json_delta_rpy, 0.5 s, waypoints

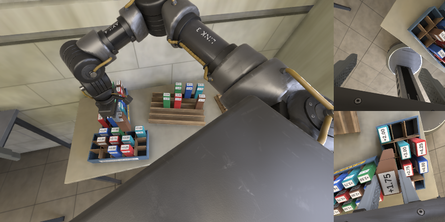R 472 -26 1126, 0 -1 -100, -86 51 -1, 31. L 430 331 1237, 0 0 -100, 0 -100 0, 110. Base. Head -35 57. Camera 107 -39 1620, 44 -31 -84, -57 -82 0

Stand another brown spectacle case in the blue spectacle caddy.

{"right": {"position": {"x": -0.3, "y": -1.1, "z": -121.6}, "grip": 0.23}, "left": {"position": {"x": 0.6, "y": -0.6, "z": -0.4}}}
